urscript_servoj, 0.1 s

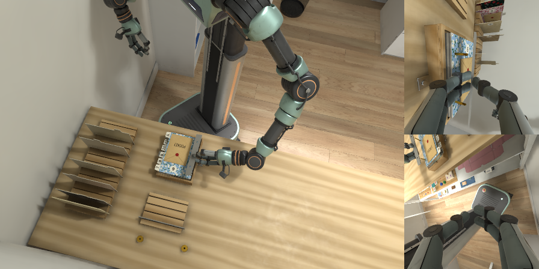R joints -30 10 131 42 -102 79, 228 -137 180, -11 53 -84, 38 -76 -52, 7, tips 0 -12 145, 12 12 147, -12 12 146. L joints -33 38 72 146 -56 44, 303 356 91, 67 -67 -32, 21 -24 95, 0, tips 0 8 144, 12 -6 146, -12 -6 146. Torso joints 887. Base. Camera 594 693 1245, -29 -32 -90, -81 59 5
servoj([-0.5231, 0.1720, 2.2901, 0.7297, -1.7732, 1.3731]) # right
rq_move(240) # right
set_thumb([0.000, -0.012, 0.145]) # right
set_index([0.012, 0.012, 0.147]) # right
set_middle([-0.012, 0.012, 0.146]) # right
servoj([-0.5841, 0.6623, 1.2624, 2.5567, -0.9845, 0.7727]) # left
rq_move(255) # left
set_thumb([0.000, 0.008, 0.144]) # left
set_index([0.012, -0.006, 0.146]) # left
set_middle([-0.012, -0.006, 0.146]) # left
set_torso([0.887])
set_base([0.000, 0.000, 0.0000])

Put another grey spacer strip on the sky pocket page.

set_thumb([0.000, -0.013, 0.145]) # right
set_index([0.012, 0.011, 0.147]) # right
set_middle([-0.012, 0.011, 0.147]) # right
servoj([-0.5745, 0.6551, 1.2502, 2.5454, -0.9901, 0.7787]) # left
set_thumb([0.000, -0.013, 0.132]) # left
set_index([0.012, 0.011, 0.137]) # left
set_middle([-0.012, 0.010, 0.138]) # left
set_base([0.000, 0.000, -0.0004])
